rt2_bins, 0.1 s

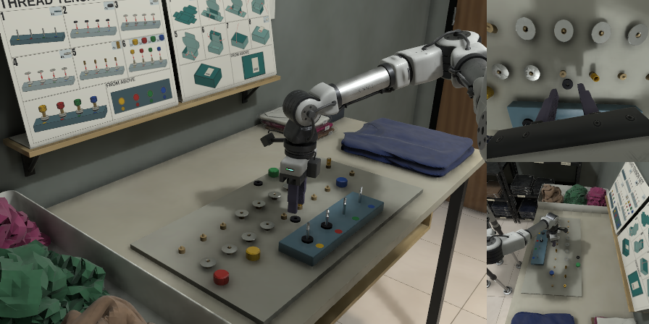R 646 58 56, 1 0 -100, 42 -91 0, 38. Base. Camera -42 793 597, 70 -59 -40, -64 -77 0

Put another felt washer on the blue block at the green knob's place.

0 128 128 123 128 128 128 168 128 128 128
